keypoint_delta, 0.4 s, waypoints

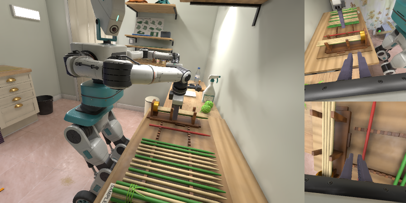R 156 362 704, 7 95 32, -20 33 -92, 14. L 166 250 1081, -18 58 -80, -97 0 23, 16. Base. Camera 467, 3 38 93, 100 -8 0

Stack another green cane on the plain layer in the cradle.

R436535396485524424484502421 B500500500
